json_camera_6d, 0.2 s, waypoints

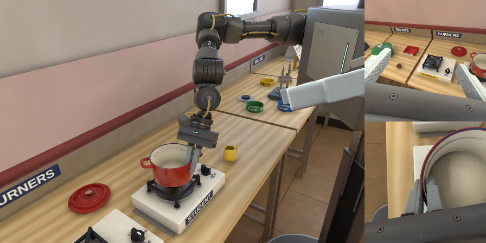R 23 136 733, -23 97 4, -88 -23 41, 7. L 129 -29 280, -91 23 34, 33 -11 94, 110. Camera 1464, -6 -89 -45
{"right": {"position": [0.023, 0.136, 0.733], "rotation": [-0.406, -0.061, -0.912, -0.884, -0.227, 0.409], "gripper": 0.007}, "left": {"position": [0.129, -0.029, 0.280], "rotation": [-0.257, -0.966, -0.025, 0.325, -0.111, 0.939], "gripper": 0.110}}

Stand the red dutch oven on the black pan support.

{"right": {"position": [0.024, 0.132, 0.733], "rotation": [-0.398, -0.061, -0.915, -0.883, -0.245, 0.400], "gripper": 0.000}, "left": {"position": [0.130, -0.030, 0.280], "rotation": [-0.256, -0.966, -0.025, 0.324, -0.110, 0.939], "gripper": 0.110}}
